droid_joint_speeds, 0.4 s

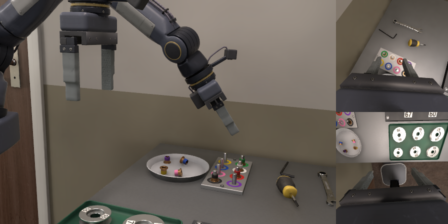R joints -24 40 11 80 -25 73 43, 482 -5 237, 0 0 -100, 0 -100 0, 110. L joints -8 51 -18 75 -33 24 37, 697 271 123, 53 16 -83, 28 -96 -1, 60. Torso joints 529. Camera 761 -518 327, -26 94 -22, 96 27 3

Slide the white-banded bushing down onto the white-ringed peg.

done
